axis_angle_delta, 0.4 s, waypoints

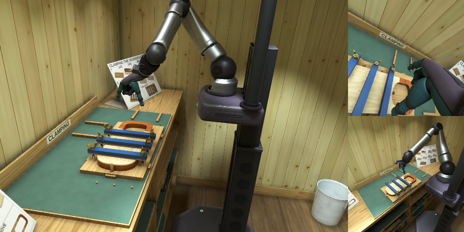R 440 164 238, 0 -1 -100, 96 -27 0, 72, tips 15 -12 123, 16 105 124, 7 43 74, -10 41 66, -21 40 59. Base. Camera 117 1185 647, 12 -91 -41, -99 -15 5

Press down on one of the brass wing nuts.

done
